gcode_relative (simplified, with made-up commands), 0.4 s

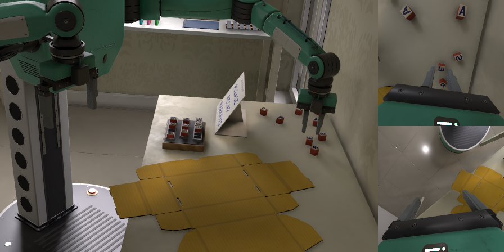R 459 -351 275, 0 0 -100, 0 100 0, 110. L 740 352 52, -1 0 -100, 92 40 -1, 31. Base. Camera 1194 -988 754, -50 73 -47, 81 58 6

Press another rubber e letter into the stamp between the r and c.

T2 G91 G1 X1.7 Y0.3 Z-18.4 A0.2 B-0.4 C-0.5 S30.8
